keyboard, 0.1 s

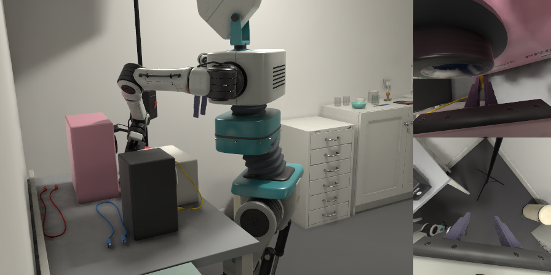R -44 330 1907, -13 99 5, 40 1 92, 70. L -319 471 1380, -19 72 -67, -31 60 74, 11. Base. Camera 520, -1 23 97, 100 3 0

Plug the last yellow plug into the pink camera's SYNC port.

L> a3 s2 x10
